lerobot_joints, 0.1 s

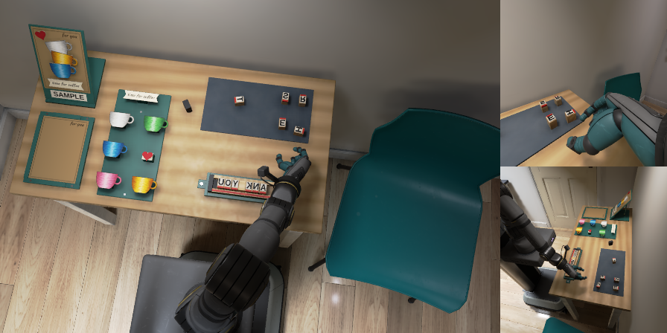R joints 41 15 14 139 -17 -30 65, 472 -139 877, 61 37 -70, 52 -85 0, 20, tips 13 16 104, 13 62 105, 5 36 62. Torso joints 499. Base. Camera 122 -77 2068, 25 2 -97, 13 -99 1
{"j1.pos": 41.2, "j2.pos": 15.2, "j3.pos": 13.7, "j4.pos": 139.4, "j5.pos": -17.3, "j6.pos": -30.0, "j7.pos": 64.6, "grip.pos": 25, "thumb_x.pos": 12.6, "thumb_y.pos": 16.2, "thumb_z.pos": 104.5, "index_x.pos": 12.8, "index_y.pos": 61.8, "index_z.pos": 105.3, "middle_x.pos": 5.4, "middle_y.pos": 36.4, "middle_z.pos": 61.9, "t1.pos": 499.1, "forward.pos": 0.0, "left.pos": 0.0, "turn_left.pos": 0.0}

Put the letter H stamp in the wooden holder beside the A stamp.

{"j1.pos": 26.8, "j2.pos": 15.4, "j3.pos": 8.0, "j4.pos": 137.2, "j5.pos": 19.5, "j6.pos": -28.3, "j7.pos": 44.3, "grip.pos": 26, "thumb_x.pos": 12.4, "thumb_y.pos": 16.0, "thumb_z.pos": 104.5, "index_x.pos": 12.7, "index_y.pos": 61.4, "index_z.pos": 105.3, "middle_x.pos": 5.4, "middle_y.pos": 36.5, "middle_z.pos": 62.0, "t1.pos": 499.0, "forward.pos": 0.0, "left.pos": -0.1, "turn_left.pos": 0.0}
